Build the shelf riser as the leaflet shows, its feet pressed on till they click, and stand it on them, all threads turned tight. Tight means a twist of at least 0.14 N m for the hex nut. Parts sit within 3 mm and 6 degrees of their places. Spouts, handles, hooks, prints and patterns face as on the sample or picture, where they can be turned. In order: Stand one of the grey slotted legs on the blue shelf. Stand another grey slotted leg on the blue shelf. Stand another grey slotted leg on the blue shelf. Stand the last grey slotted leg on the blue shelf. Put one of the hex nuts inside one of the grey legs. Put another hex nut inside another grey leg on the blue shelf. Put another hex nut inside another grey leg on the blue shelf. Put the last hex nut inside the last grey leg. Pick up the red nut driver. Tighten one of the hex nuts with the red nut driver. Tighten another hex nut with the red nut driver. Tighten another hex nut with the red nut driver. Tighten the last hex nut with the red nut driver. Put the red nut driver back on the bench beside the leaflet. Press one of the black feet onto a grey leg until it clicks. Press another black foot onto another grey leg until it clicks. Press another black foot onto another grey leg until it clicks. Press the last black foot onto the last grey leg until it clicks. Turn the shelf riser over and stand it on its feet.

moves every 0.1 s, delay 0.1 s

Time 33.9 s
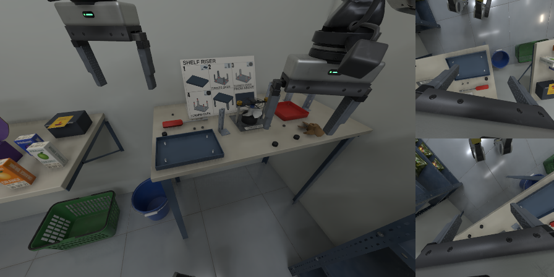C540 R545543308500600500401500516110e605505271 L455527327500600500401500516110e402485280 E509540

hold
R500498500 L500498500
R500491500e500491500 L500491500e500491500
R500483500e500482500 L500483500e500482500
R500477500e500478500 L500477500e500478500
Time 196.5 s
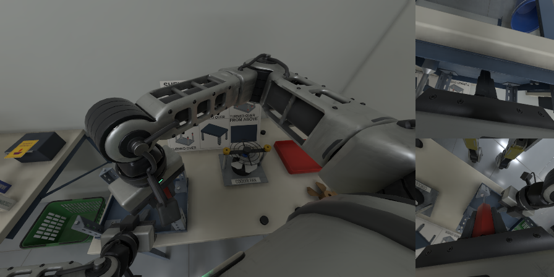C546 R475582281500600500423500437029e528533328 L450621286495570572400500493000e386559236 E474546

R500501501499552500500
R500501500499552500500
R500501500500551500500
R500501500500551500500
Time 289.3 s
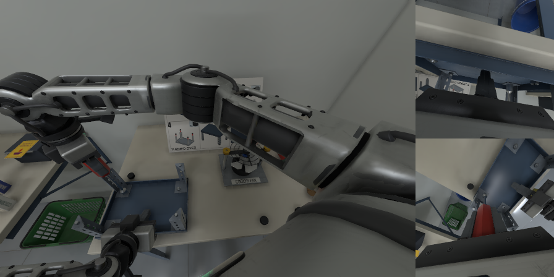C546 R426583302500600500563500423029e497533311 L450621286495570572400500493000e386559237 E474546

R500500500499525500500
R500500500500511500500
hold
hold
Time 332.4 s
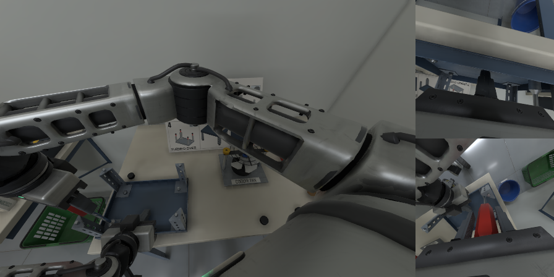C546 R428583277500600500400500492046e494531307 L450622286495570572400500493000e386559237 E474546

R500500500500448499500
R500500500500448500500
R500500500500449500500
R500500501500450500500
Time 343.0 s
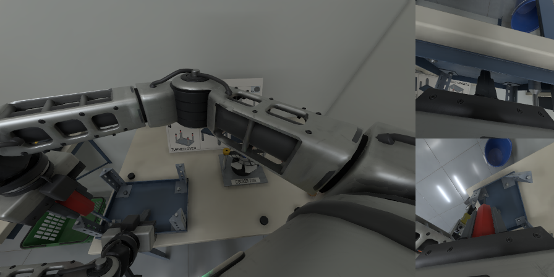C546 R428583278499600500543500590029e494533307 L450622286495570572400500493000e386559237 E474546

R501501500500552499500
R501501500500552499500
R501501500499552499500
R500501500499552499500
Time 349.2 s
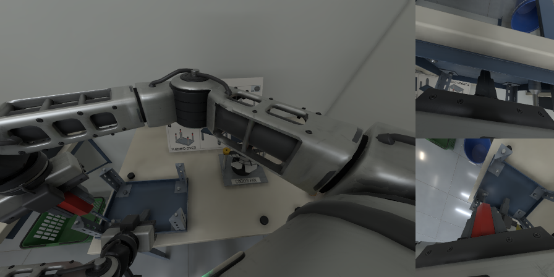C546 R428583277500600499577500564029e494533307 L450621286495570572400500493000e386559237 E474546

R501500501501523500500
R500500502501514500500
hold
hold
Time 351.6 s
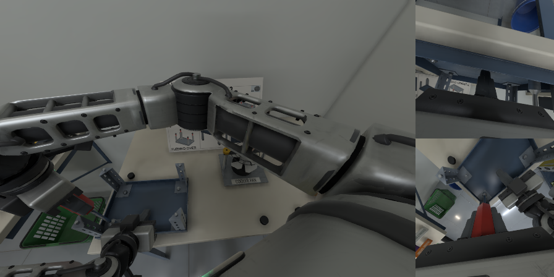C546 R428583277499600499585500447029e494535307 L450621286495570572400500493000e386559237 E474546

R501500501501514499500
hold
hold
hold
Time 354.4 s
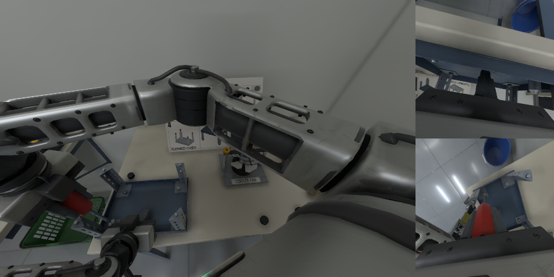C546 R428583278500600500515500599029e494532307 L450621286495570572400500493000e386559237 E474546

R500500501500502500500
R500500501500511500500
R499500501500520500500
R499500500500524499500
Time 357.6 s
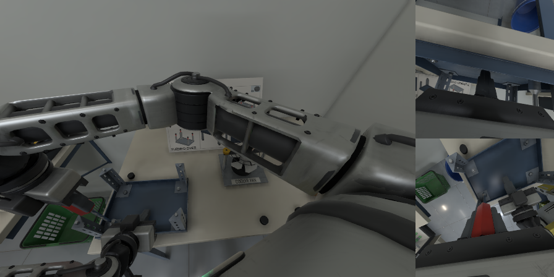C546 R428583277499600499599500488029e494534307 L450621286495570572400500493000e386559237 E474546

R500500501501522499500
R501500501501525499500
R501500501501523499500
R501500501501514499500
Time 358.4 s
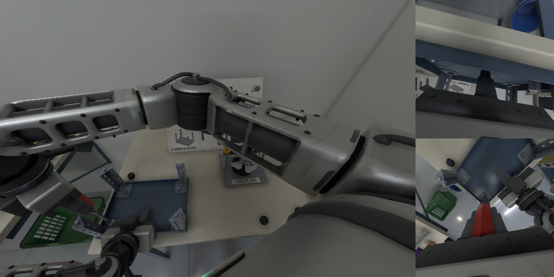C546 R428583278499600499587500451046e494534307 L450621286495570572400500493000e386559237 E474546

hold
R500500499
R500500499500497500500
R500500500500484500500
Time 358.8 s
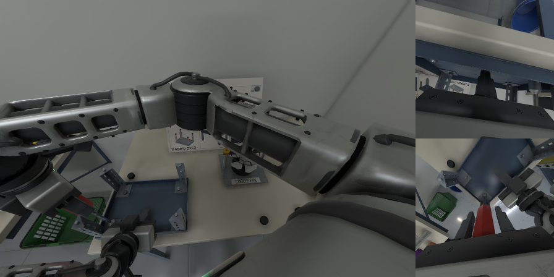C546 R428583278500600500590500456046e494534307 L450621286495570572400500493000e386559237 E474546

R500500500500470500500
R500501500500459500500
R500501500500451500500
R500500501500449500500
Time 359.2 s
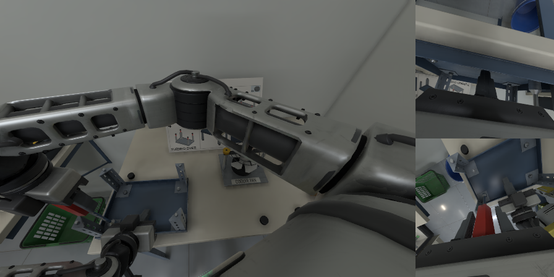C546 R428583278500600500598500520046e494533307 L450621286495570572400500493000e386559237 E474546

R499500501500449500500
R499500500500448500500
R500500500500448500500
R500500500500448500500
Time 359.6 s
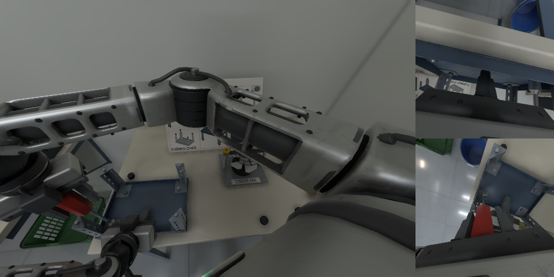C546 R428583278500600500555500583046e494532307 L450621286495570572400500493000e386559237 E474546

R500500500500450500500
R500500500500457500500e500501500
R500501501500467500500
R499501501500482500500
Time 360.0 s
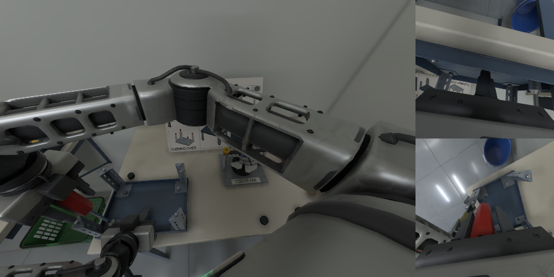C546 R428582278500600500500500600046e494532307 L451621286495570572400500493000e386559237 E474546

hold
R500500500500499500500
hold
R500500500500500500460
R500500500500501500460
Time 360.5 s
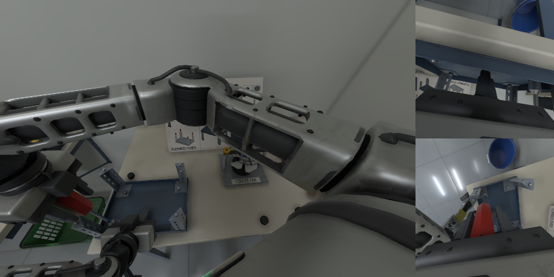C546 R428582278500600500498500600041e494531307 L450621286495570572400500493000e386559237 E474546

R500500500500501500460
R500500501500500500500
R499500501500505500500
R499500501500516500500
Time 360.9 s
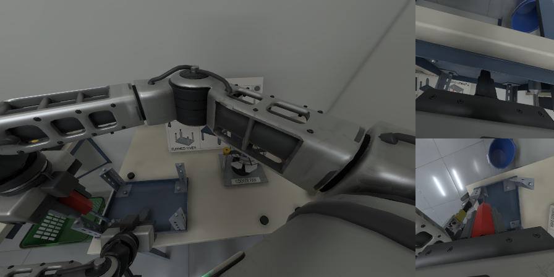C546 R428582278500600500501500600029e494532307 L450621286495570572400500493000e386559237 E474546

R500500501500523500500
R500500501501525500500
R500500501501520500500
R499500501501511500500
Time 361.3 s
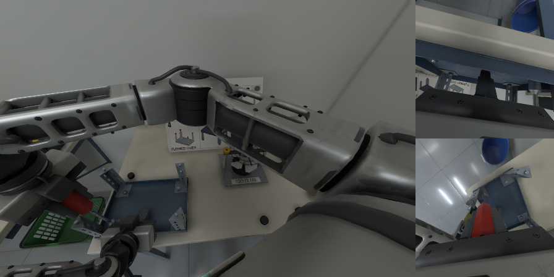C546 R428582277500600500530500595029e494532307 L450621286495570572400500493000e386559237 E474546

hold
hold
R500500501500507500500
R500500501500513500500
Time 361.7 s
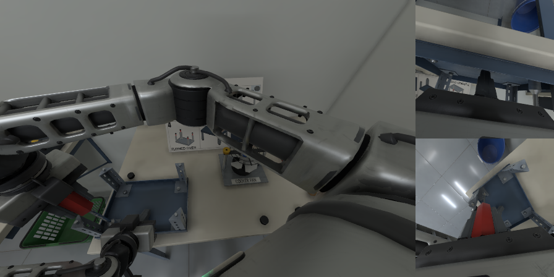C546 R428582277500600500536500593029e494532307 L450621286495570572400500493000e386559237 E474546

R500500501501515500500
R500500501501514500500
R499500501501510500500
hold
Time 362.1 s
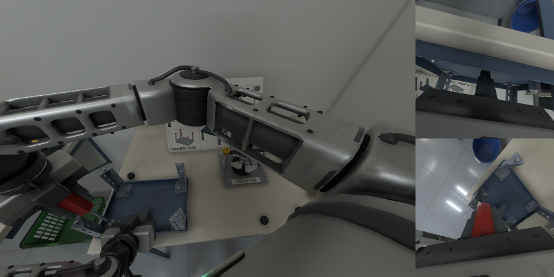C546 R428582277500600500552500586029e494532307 L450621286495570572400500493000e386559237 E474546

hold
R500500502500498500500
R500500502500494500500
R500500501501495500500
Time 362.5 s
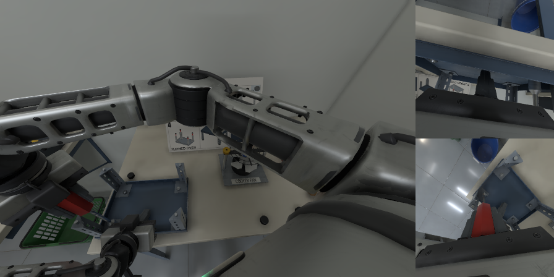C546 R428582278500600499551501586029e494532307 L450621286495570572400500493000e386559237 E474546

hold
R500500500501499500500
hold
hold
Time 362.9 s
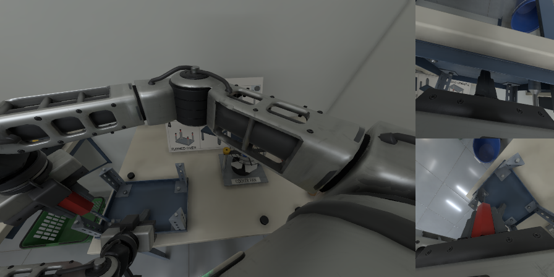C546 R428582277500600499548501588029e494532307 L450621286495570572400500493000e386559237 E474546

R499498501
R500494501
R500489503501499500500
R502485507501498500500 L499502500
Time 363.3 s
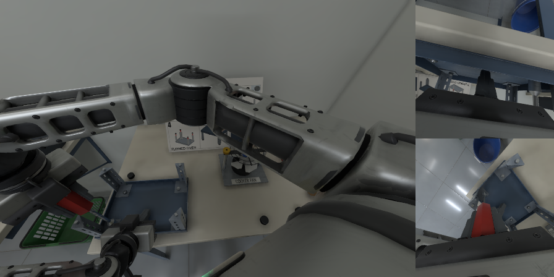C546 R428581278500600499547500588029e494530307 L450621286495570572400500493000e386559237 E474546

R504484517500496500500 L499498500
R507485528500494500500 L499493500500499500500
R509492535500493500500 L498486502503497501500
R509500536500492500500 L496481502506495503532
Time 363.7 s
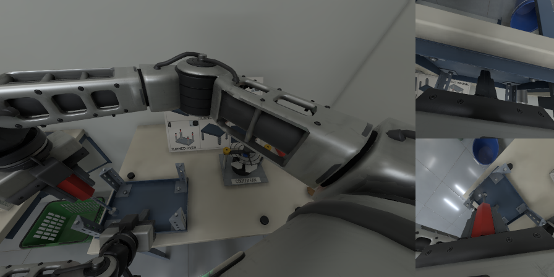C546 R430574287500600500541500591029e499527312 L450619286494570572400500492000e386558237 E474546

R507506528500493500500 L494481503510493504500
R505507518500496500500 L492481503512492504500e506507503
R502504509500498500500e504506503 L492481503514491505500e507510504
L492482504515491505500e508516498
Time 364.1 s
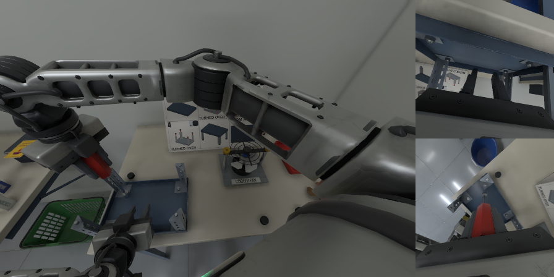C546 R433577298500600500533500594029e503529315 L447611287482557580402496481032e388562238 E474546

L492482503514491505500e507520492
L491481503514492505500e507519490
L492481503515492505500e507518491
L492481502515492505500e508517491
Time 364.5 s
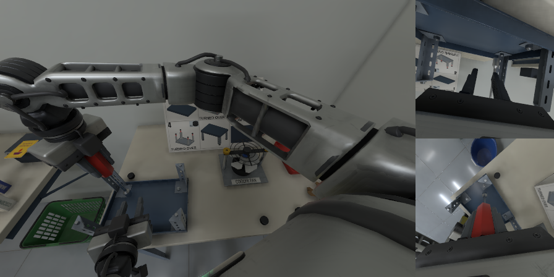C546 R433577298500600500533500595029e503530315 L443602289467537587406495467032e391570234 E474546

L492481501515492505500e508515491
L492481501515492504500e508514491
L493482502514493504500e508513491
L494484501513494504500e507512492
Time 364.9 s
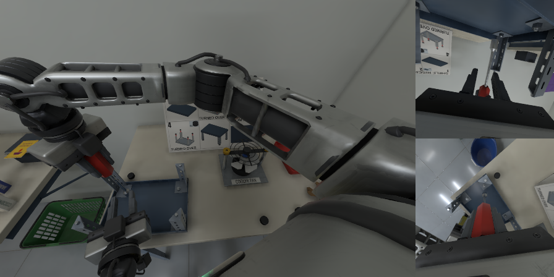C546 R433577298500600500533500595029e503530315 L440594289455514588411497455032e395577230 E474546

L495487500510495503500e505509493
L497492500506497502500e504506495
L499496501503499501500e502503497
Le501501499
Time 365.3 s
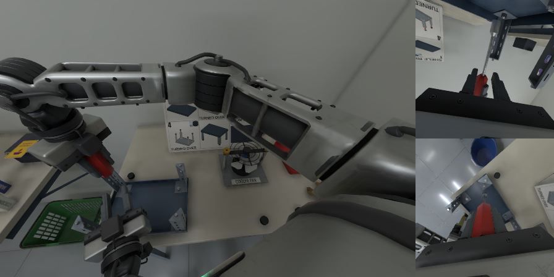C546 R433577298500600500533500595029e503530315 L438589289449500586414500449032e396579228 E474546

L500500500
hold
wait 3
R501500499
hold
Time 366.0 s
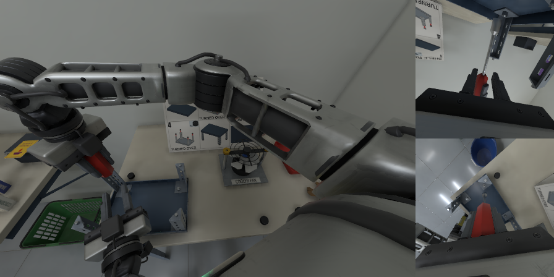C546 R433577298500600500533500595029e503530315 L438589289449500586414500449032e396579228 E474546

hold
hold
L498500503
L495499507e499500496
L492498512e498500492
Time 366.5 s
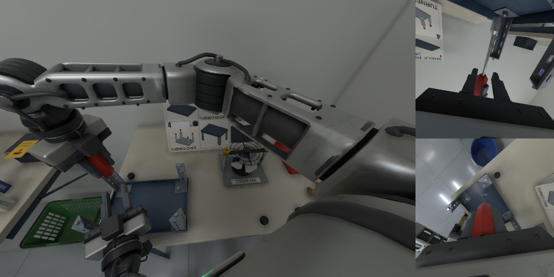C546 R433577298500600500533500595029e503530315 L437588291449500586414500449032e396579227 E474546

L491498515e498500491
L491498515e499501491
L491498513e500502491
L494499509e500502493
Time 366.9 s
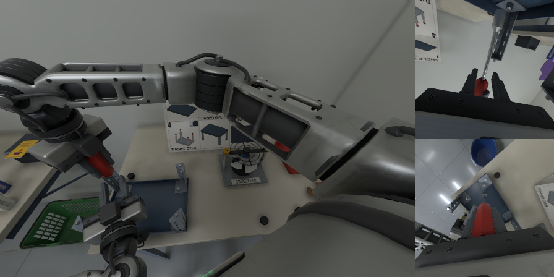C546 R433577298500600500533500595029e503530315 L433588297449500586414500449032e395580223 E474546

L497500506e501503495
hold
hold
hold
L500499500500500500468
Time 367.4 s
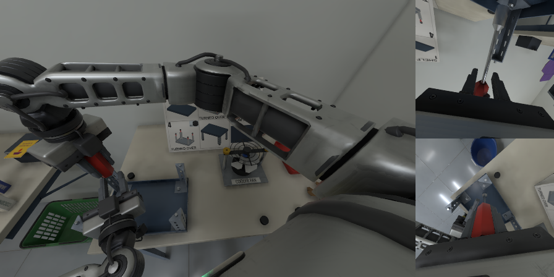C546 R433577298500600500533500595029e503530315 L432588299449500586414500449032e395580222 E474546

hold
hold
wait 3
R500500500500500500521
hold
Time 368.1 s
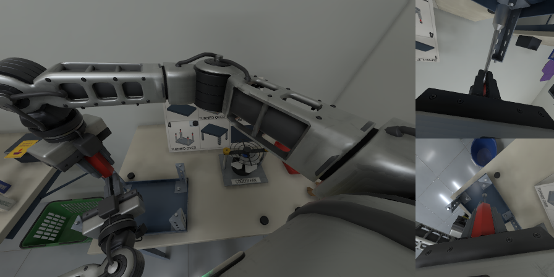C546 R433577298500600500533500595034e503530315 L432587299449500586414500449007e395580222 E474546

L500500500
hold
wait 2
R501499499
R504498498
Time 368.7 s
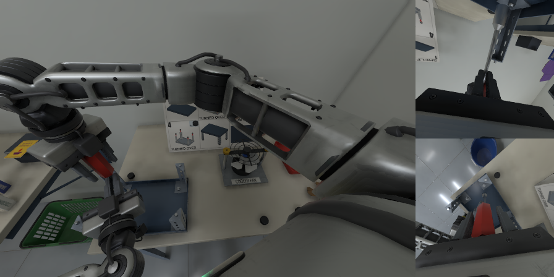C546 R434577298500600500533500595050e503530315 L432588299449501586414500449007e395580222 E474546

R510495497
R517492495
R523491495500501500500
R528491498500503500500
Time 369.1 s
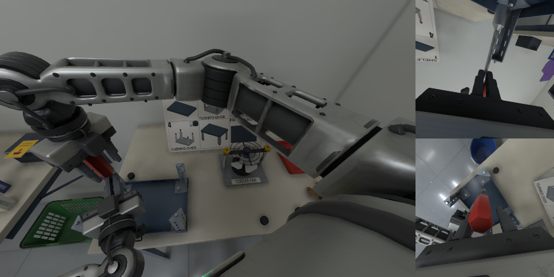C546 R440574296500600500533500594050e508529319 L432588299449501586414500449007e395580222 E474546

R533493505500506500500
R538497512500510500500 L500500500
R542499517500512499500 L499497501
R543500520499513499500 L498492504
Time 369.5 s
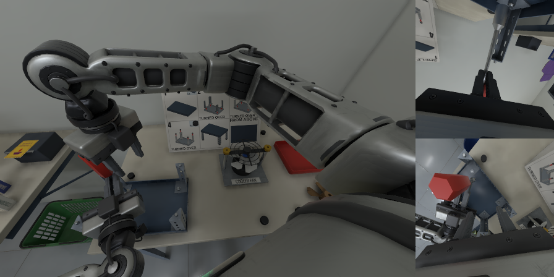C546 R457572301500600501546500589050e523529326 L432587299449501586414500449007e395580222 E474546

R543500521499514500500 L496483507
R544500522500514500500 L495471510
R544500522500514499500 L495461511e495489513
R544500521500514499500 L497455510e495487518
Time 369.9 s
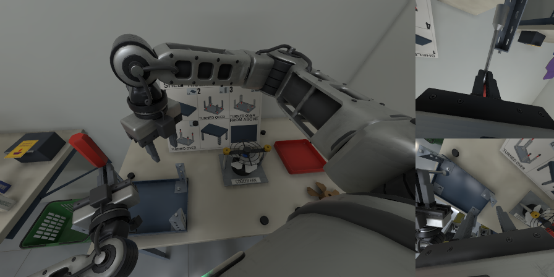C546 R476572310500600500564500577050e545530331 L430575303449501586414500449007e393577225 E474546

R544500521500514499500 L500455513500500499500e499488523
R544500521500514499500 L501457518498500498500e502488528
R542500521500513500500 L502464525494501495500e506487532
R540500520500512500500 L503473533491501492500e510487535
